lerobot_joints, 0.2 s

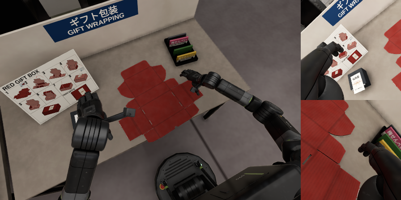R joints 42 33 -46 82 33 -63 28, 573 -217 861, -2 -1 -100, 99 12 -3, 96, tips 15 -37 106, 21 130 107, 4 130 108, -13 130 104, -31 125 83. L joints 80 55 -40 107 68 -105 38, 467 306 1239, 0 0 -100, -100 0 0, 96, tips 15 36 106, 21 -130 107, 4 -131 108, -13 -131 104, -30 -124 84. Torso joints 368. Base. Camera 233 237 1818, 34 -18 -92, -44 -90 1
{"right_j1.pos": 41.9, "right_j2.pos": 32.9, "right_j3.pos": -45.9, "right_j4.pos": 82.3, "right_j5.pos": 33.3, "right_j6.pos": -63.0, "right_j7.pos": 27.8, "right_grip.pos": 100, "right_thumb_x.pos": 15.0, "right_thumb_y.pos": -36.6, "right_thumb_z.pos": 106.1, "right_index_x.pos": 21.0, "right_index_y.pos": 129.9, "right_index_z.pos": 106.7, "right_middle_x.pos": 3.8, "right_middle_y.pos": 130.3, "right_middle_z.pos": 107.8, "right_ring_x.pos": -12.7, "right_ring_y.pos": 130.5, "right_ring_z.pos": 104.4, "right_little_x.pos": -30.7, "right_little_y.pos": 125.1, "right_little_z.pos": 83.2, "left_j1.pos": 80.4, "left_j2.pos": 55.2, "left_j3.pos": -39.7, "left_j4.pos": 107.2, "left_j5.pos": 68.3, "left_j6.pos": -105.0, "left_j7.pos": 37.6, "left_grip.pos": 100, "left_thumb_x.pos": 15.2, "left_thumb_y.pos": 36.4, "left_thumb_z.pos": 106.1, "left_index_x.pos": 21.0, "left_index_y.pos": -129.6, "left_index_z.pos": 106.8, "left_middle_x.pos": 3.9, "left_middle_y.pos": -130.6, "left_middle_z.pos": 107.8, "left_ring_x.pos": -12.7, "left_ring_y.pos": -130.7, "left_ring_z.pos": 104.2, "left_little_x.pos": -30.4, "left_little_y.pos": -124.2, "left_little_z.pos": 84.4, "t1.pos": 367.5, "forward.pos": 0.0, "left.pos": 0.0, "turn_left.pos": 0.0}

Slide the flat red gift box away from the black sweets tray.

{"right_j1.pos": 41.8, "right_j2.pos": 32.9, "right_j3.pos": -45.7, "right_j4.pos": 82.1, "right_j5.pos": 33.7, "right_j6.pos": -64.0, "right_j7.pos": 28.4, "right_grip.pos": 100, "right_thumb_x.pos": 14.9, "right_thumb_y.pos": -36.1, "right_thumb_z.pos": 106.6, "right_index_x.pos": 21.0, "right_index_y.pos": 129.9, "right_index_z.pos": 106.7, "right_middle_x.pos": 3.9, "right_middle_y.pos": 129.7, "right_middle_z.pos": 108.3, "right_ring_x.pos": -12.6, "right_ring_y.pos": 130.5, "right_ring_z.pos": 104.3, "right_little_x.pos": -30.7, "right_little_y.pos": 124.7, "right_little_z.pos": 83.9, "left_j1.pos": 80.4, "left_j2.pos": 55.2, "left_j3.pos": -39.7, "left_j4.pos": 107.2, "left_j5.pos": 68.3, "left_j6.pos": -105.0, "left_j7.pos": 37.6, "left_grip.pos": 100, "left_thumb_x.pos": 15.2, "left_thumb_y.pos": 36.6, "left_thumb_z.pos": 105.9, "left_index_x.pos": 20.9, "left_index_y.pos": -130.0, "left_index_z.pos": 106.6, "left_middle_x.pos": 3.9, "left_middle_y.pos": -130.8, "left_middle_z.pos": 107.7, "left_ring_x.pos": -12.6, "left_ring_y.pos": -131.3, "left_ring_z.pos": 104.8, "left_little_x.pos": -30.6, "left_little_y.pos": -124.7, "left_little_z.pos": 83.9, "t1.pos": 367.5, "forward.pos": -0.1, "left.pos": 0.1, "turn_left.pos": 0.0}
